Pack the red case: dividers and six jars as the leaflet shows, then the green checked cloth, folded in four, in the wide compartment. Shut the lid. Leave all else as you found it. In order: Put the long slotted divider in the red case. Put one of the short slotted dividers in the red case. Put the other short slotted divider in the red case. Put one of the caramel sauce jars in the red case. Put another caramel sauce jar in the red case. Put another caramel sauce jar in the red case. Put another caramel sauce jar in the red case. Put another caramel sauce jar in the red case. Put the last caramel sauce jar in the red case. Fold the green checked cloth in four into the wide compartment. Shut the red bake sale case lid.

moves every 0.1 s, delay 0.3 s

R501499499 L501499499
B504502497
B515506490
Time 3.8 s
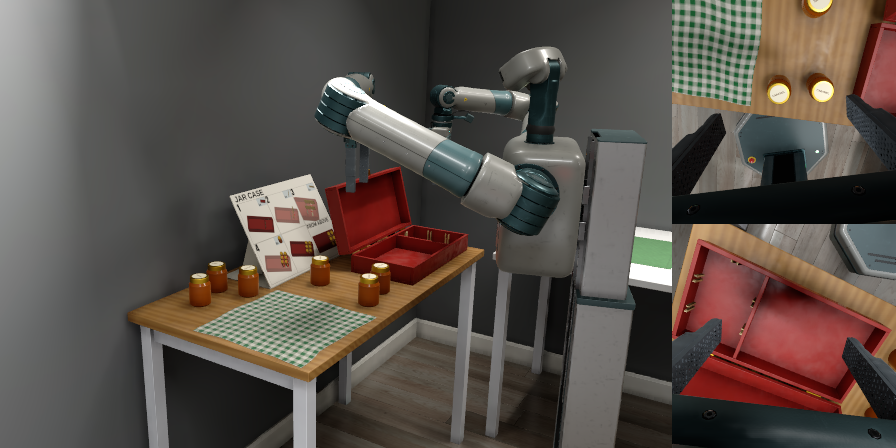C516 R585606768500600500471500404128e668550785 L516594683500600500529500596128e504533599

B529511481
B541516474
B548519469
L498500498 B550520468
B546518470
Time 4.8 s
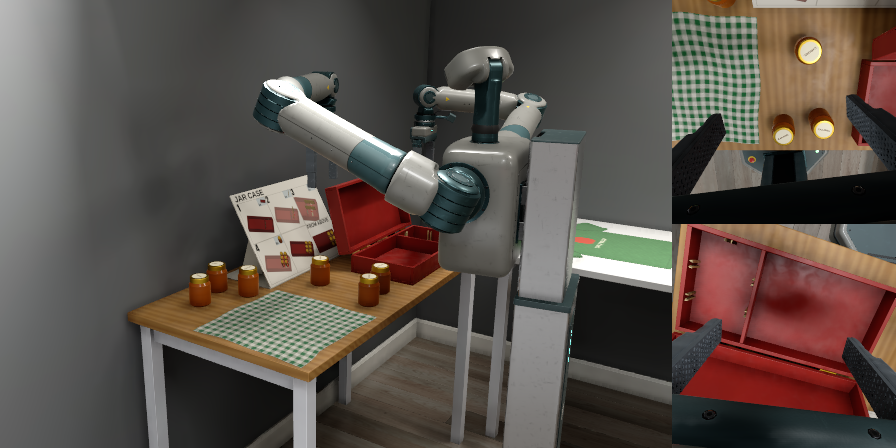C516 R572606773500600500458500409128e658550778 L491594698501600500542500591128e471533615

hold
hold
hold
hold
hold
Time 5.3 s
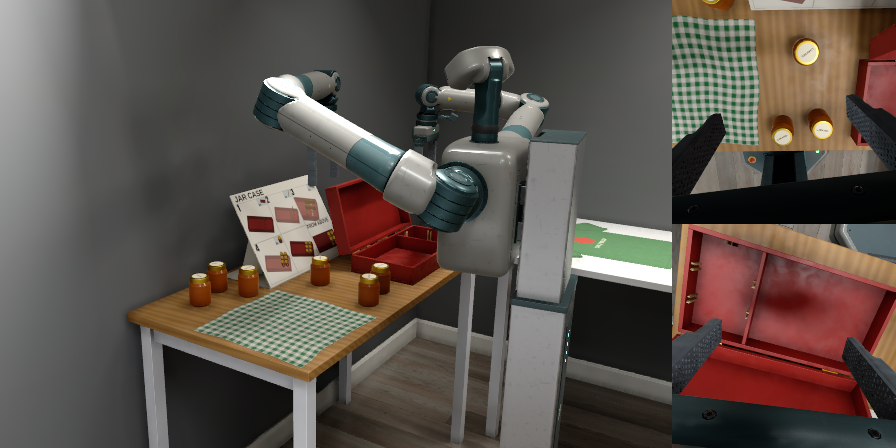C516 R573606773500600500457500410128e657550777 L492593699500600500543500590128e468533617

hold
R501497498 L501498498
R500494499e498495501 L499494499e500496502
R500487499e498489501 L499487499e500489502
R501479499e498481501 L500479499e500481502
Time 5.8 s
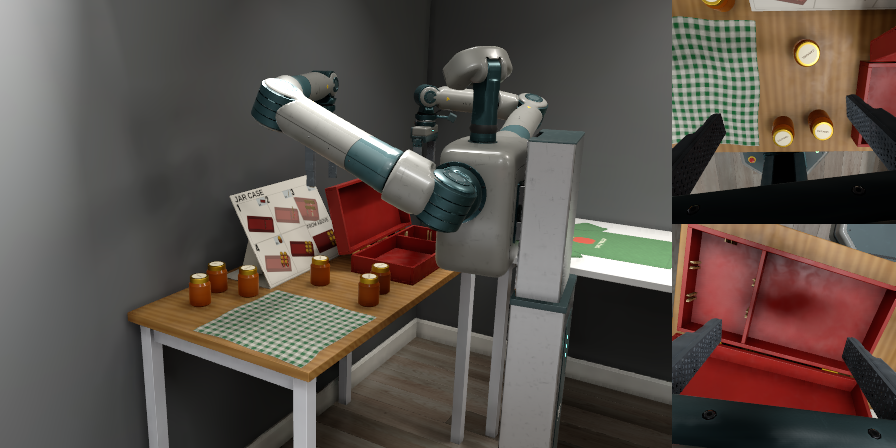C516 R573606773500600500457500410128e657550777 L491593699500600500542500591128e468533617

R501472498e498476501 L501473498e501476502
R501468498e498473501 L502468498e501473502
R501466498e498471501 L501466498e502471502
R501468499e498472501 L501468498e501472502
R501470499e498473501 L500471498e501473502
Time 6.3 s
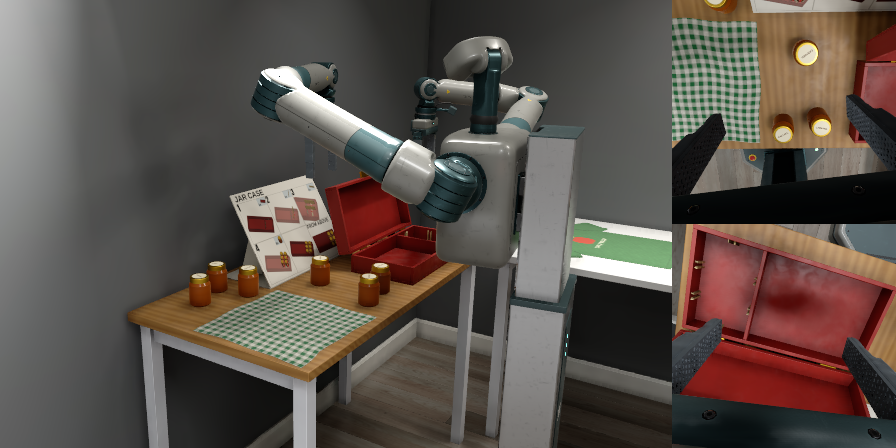C516 R573601773500600500457500409128e657544777 L491588699500600500542500591128e468528617

R500473499e498475501 L500473498e500475502
R500473498e498475501 L500473498e500475502
R501474498e498475501 L501474498e500475502
R501473498e499474501 L501473498e500475502
R501472498e499474501 L501473498e500474502
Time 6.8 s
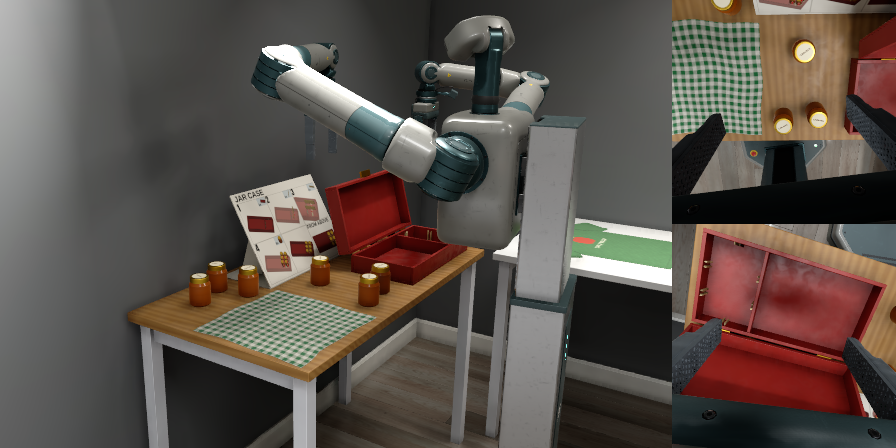C516 R573587773500600500457500409128e657533777 L491574699500600500542500591128e468516617

R501472498e498474501 L501472499e500474502
R501471498e498473501 L500471499e501473502
R501472499e498474501 L500472499e501474503
R501472499e498474501 L501473498e500475502
R501473499e498474501 L501473498e500475502
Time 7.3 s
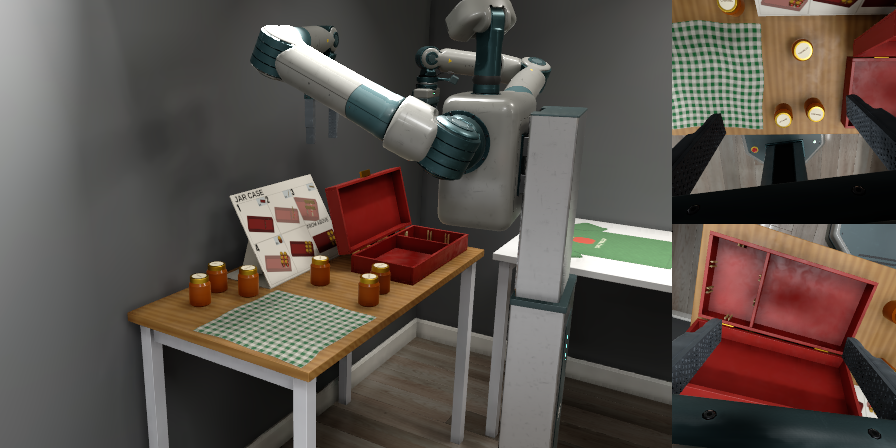C516 R573576773500600500457500410128e657522777 L491563699500600500542500591128e468505617

R501472498e498474501 L501473498e500475502
R501474498e498475502 L500474498e500475502
R501479498e499477502 L501479498e499477502
R500486498 L501486498
hold
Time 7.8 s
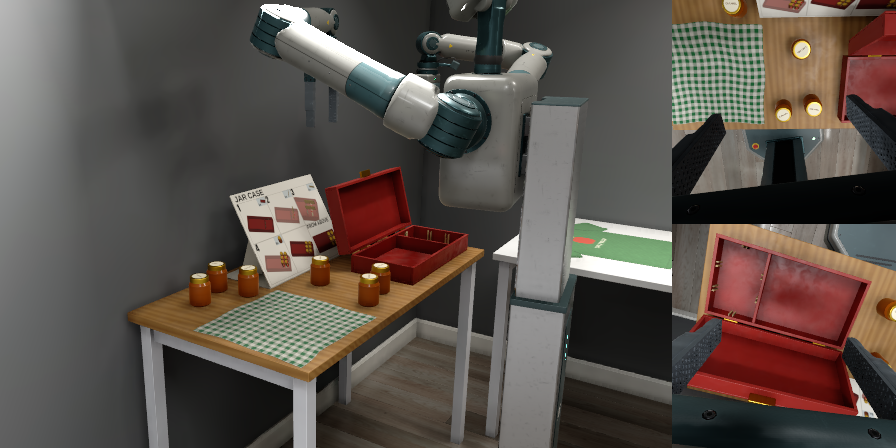C516 R573565773500600500457500409128e657510777 L491552699500600500542500591128e468494617

hold
hold
R501498499
hold
hold
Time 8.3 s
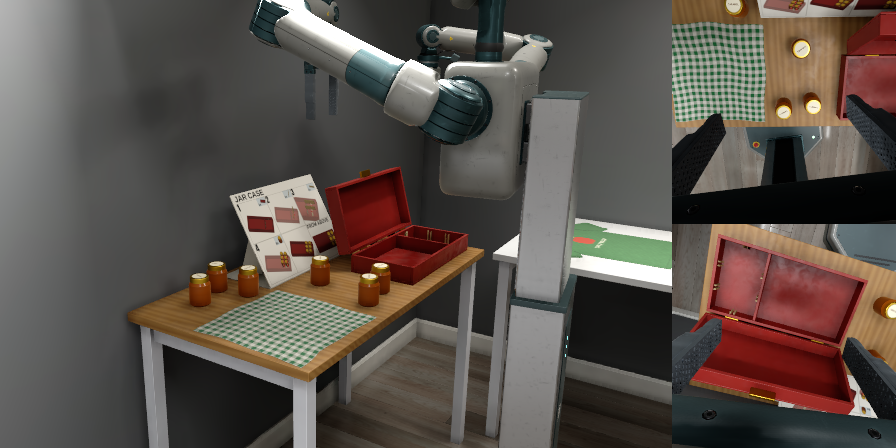C516 R572561773500600500457500409128e656504778 L491548699500600500542500591128e468488617

hold
R501499499500501500500
R500500501499503501500
R499501503498506501500
R497503506497509502500e499511504
R496505508497511502500e499514505
R495507510496514503500e498519506
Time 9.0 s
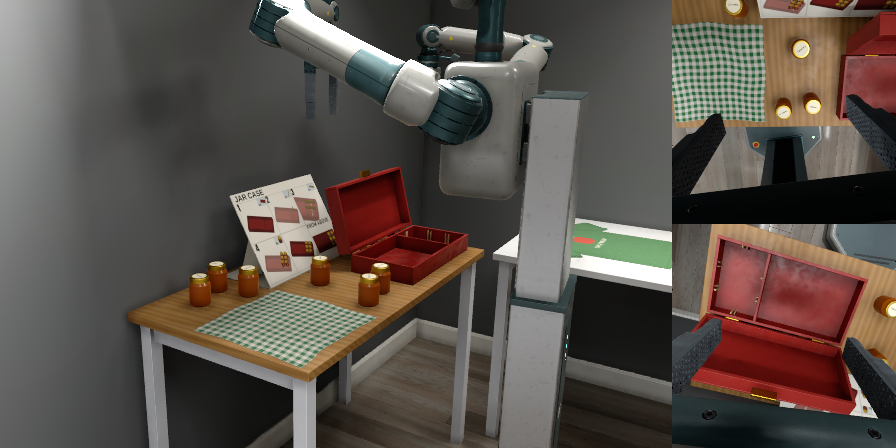C516 R572561773500600499456499410128e657504777 L491548699500600500542500591128e468487617

R494509513495517503500e498520506
R493511515494519503500e498521506
R491513517493521502500e497522507
R490516518492523502500e494525508
R488518519492525501500e492527509
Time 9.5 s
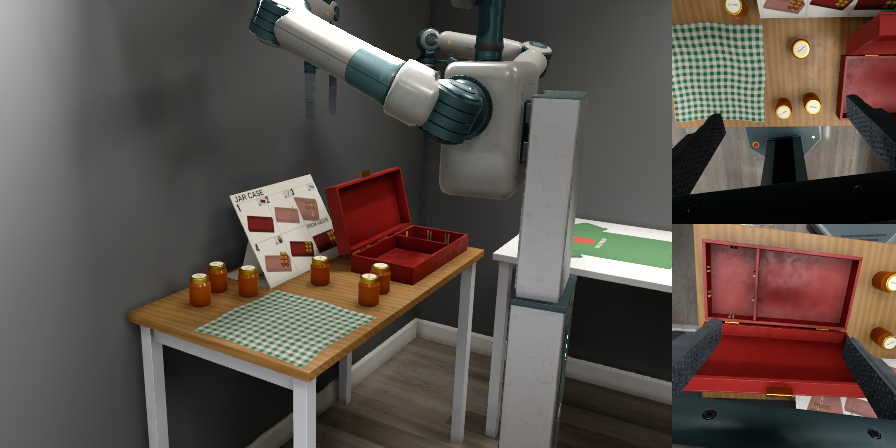C516 R570564778496600493440492420128e657509779 L491548699500600500542500591128e468487617

R485520520491527501500e489530510
R483522522491528500500e486531511
R481524522491529499500e483531512
R480526523491529498500e480528512
R478527522491530497500
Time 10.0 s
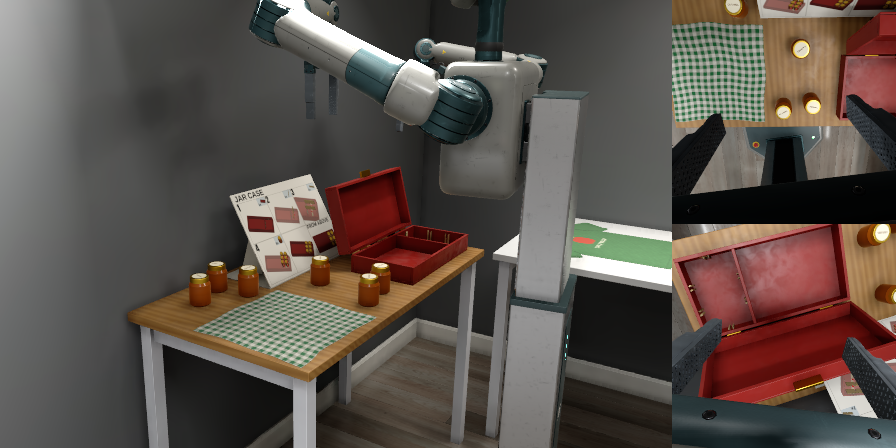C516 R565571786489598483417482447128e655519781 L491548699500600500542500591128e468487617

R477528523491530496500
R475528522491530494500e471523512 Le501501503
R474528522492530493500e468520512
R472526523493531492500e465515513
R470526525494532490500e459512513
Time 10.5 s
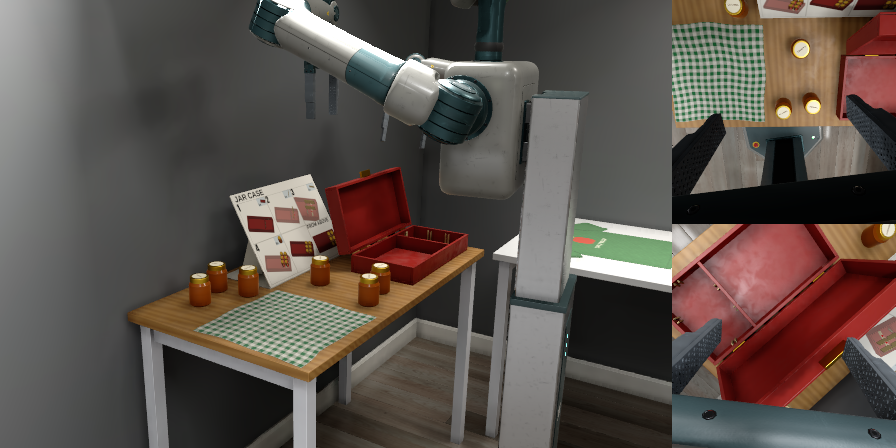C516 R556583796484596475402481489128e648530786 L491548699500600500542500591128e468487617

R472523524496530490500e461507511
R474520524497529490500e461503510
R476516525499528490500e461499509
R478512526501527489500e462496507
R480508527503527489500e463493506
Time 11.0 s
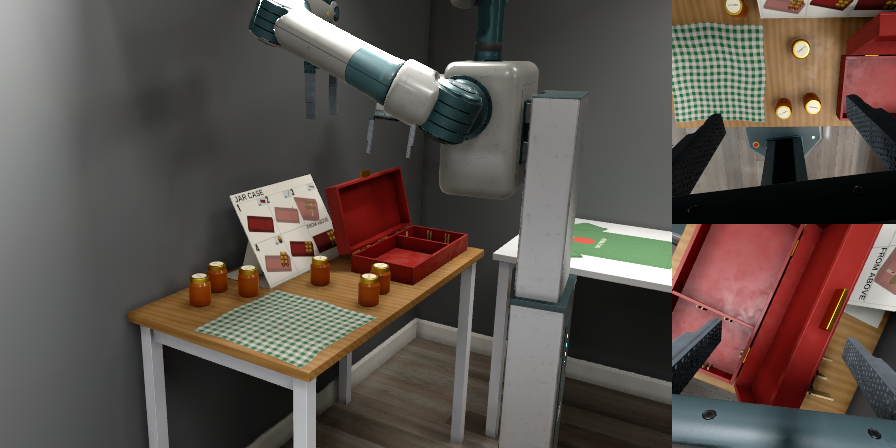C516 R546593805485595472404493528128e634536790 L491548699500600500542500591128e468487617

R482504527504526490500e464489505 Le501501503
R484500529505525491500e466486503 Le501502504
R487495529506524491500e467485502
R490492530507523492500e470484501
R492489529507522493500e473483500
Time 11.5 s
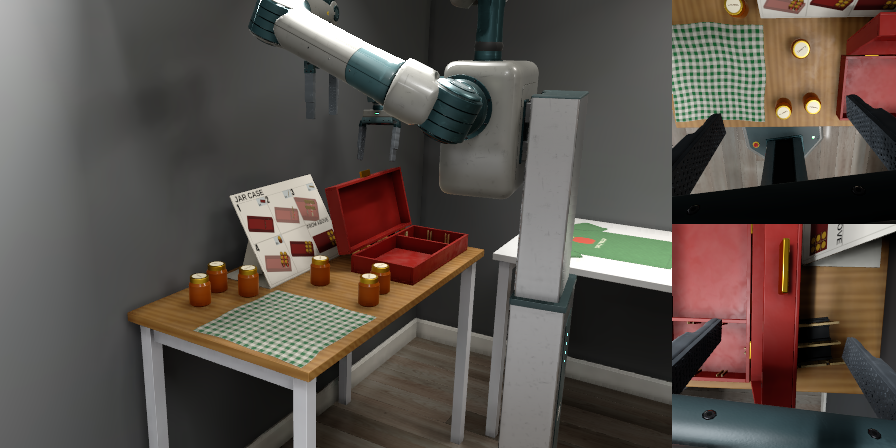C516 R536599818490597478425508566128e619534793 L491548699500600500542500591128e468487617

R494487528508521494500e475483500
R496485527508519495500e478483499
R498484524507517495500e479482498
R499484522507515496500e481483498
R500484519506513497500e484486498
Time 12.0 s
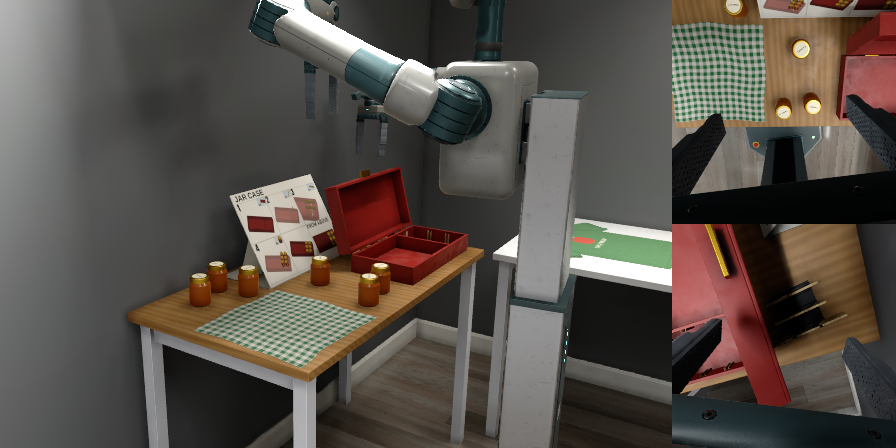C516 R531596830495599488451508587128e608527793 L491548699500600500542500591128e468487617

R501486516506511498500e486488499
R501488512505508498500
R501490508504506499500
R501494504502503499500
R501496501
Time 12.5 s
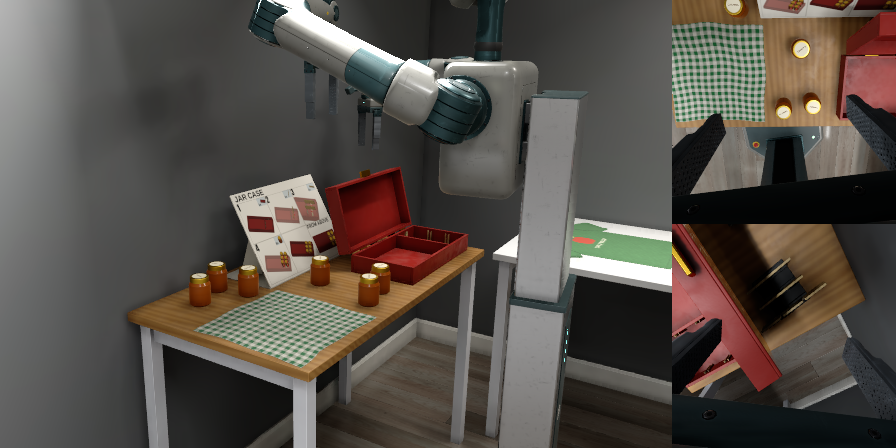C516 R531590839499600497470502595128e603521793 L491548699500600500542500591128e468487617

hold
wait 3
R501498497
R501497496
hold
hold
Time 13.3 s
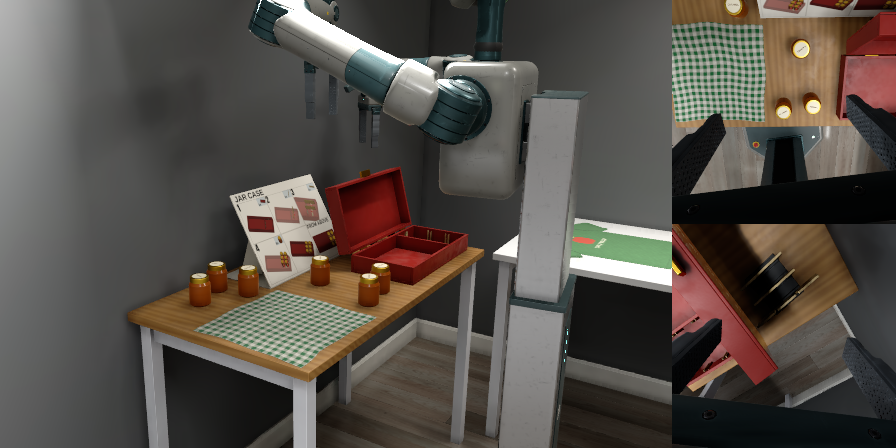C516 R531588841500600500473500596128e601519792 L491548699500600500542500591128e468487617

hold
R501509499500505500491 L498503489500497500497
R501522500500510500472 L494508477500493500490
R502542502500517500500 L489516460500487500500
R501558504501523500478 L484522445500482500492
R502571505501529500500 L481527433500478500500e478510439
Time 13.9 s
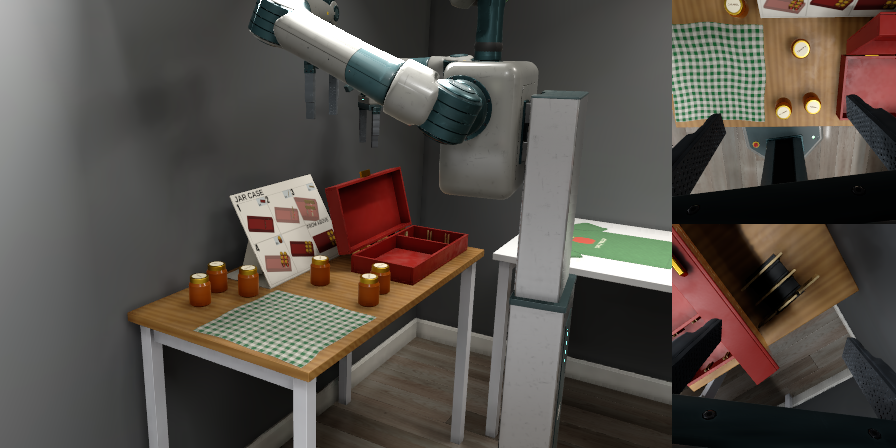C516 R531589841500600500474500597120e602519792 L491548698500600500542500591125e468487616

R502579506501532500479 L480529427500476500492e480510431
R503582507500533500500 L479531424500475499500e483513428
R503583507501532501491 L479531423500475499492
R502578506501527501500 L479532423499475499500
R502571504501520501500 L479531422499475500493
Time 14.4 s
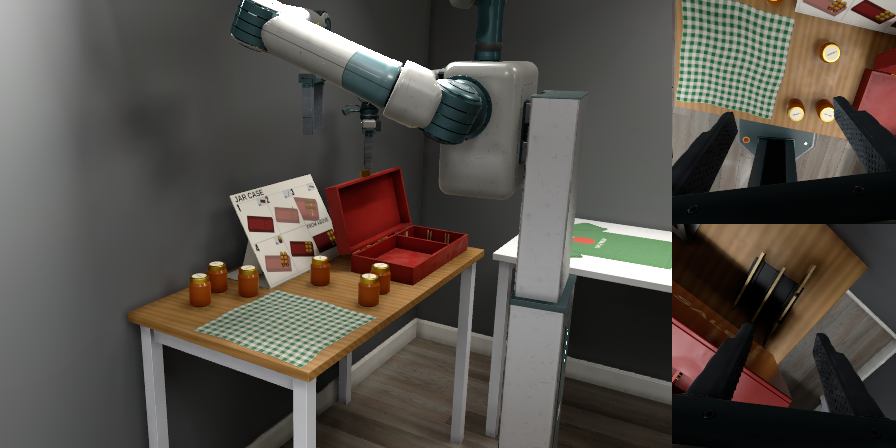C516 R531612843501600500507500600057e598528793 L485557677500600500518500598102e460490595

R501556502501512501500 L480532423499474500500e500522424
R501541500 L479531423500474500492e506522422
R501522499 L480531423499474500500e511523422
R501509499 L479531422499475500492e516527422
L479532423499475500500e520532424
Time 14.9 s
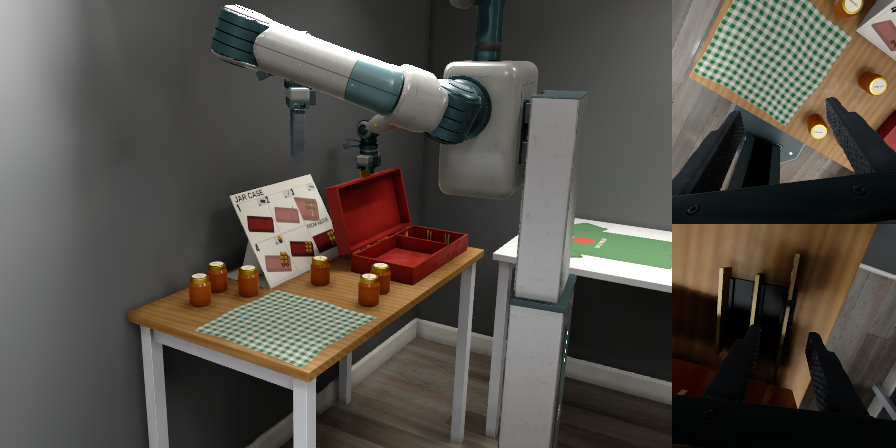C516 R532644846501600499542501591048e589544791 L476571646500600500482500598087e456498563

L479532423499475500492e526532425
L479532423500475500500e532534428
L479532423500474500492e538532429
L479531423499474500500
L479531424499475500494
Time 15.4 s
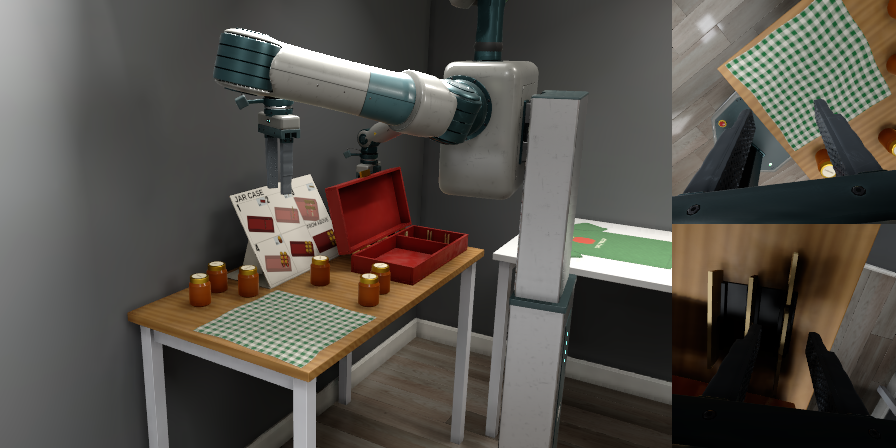C516 R532650846500600500543500590048e587548790 L467584615500600500448500585063e464509530

L480530427499476501500
L482528433499478501497
L486522446499482501500
L490516461499487500500
L494508478
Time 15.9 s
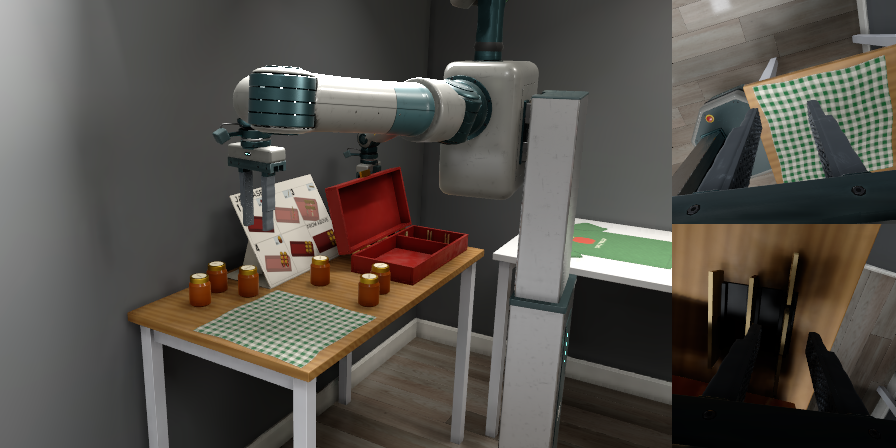C516 R532650846500600500543500590048e587548790 L458597584501600501421500561049e482523502

hold
hold
hold
L501500499
hold
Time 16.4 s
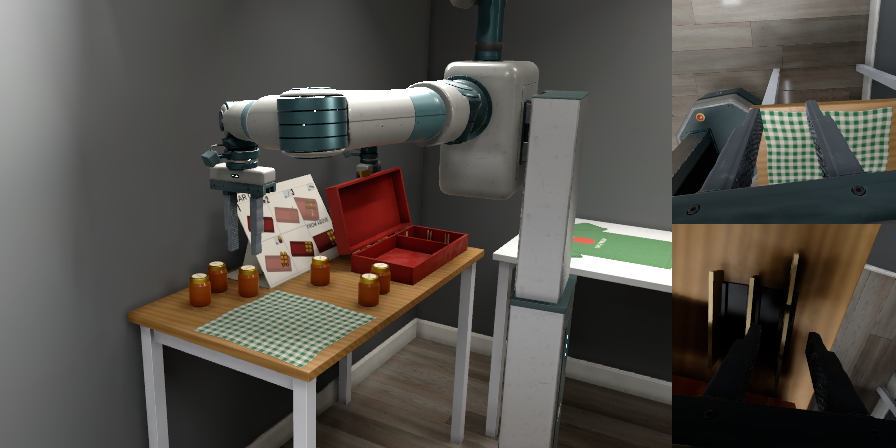C516 R532650846500600500543500590048e587548790 L454604568501600500411500546046e492528492

hold
L501499499
R501499500
hold
L502499499
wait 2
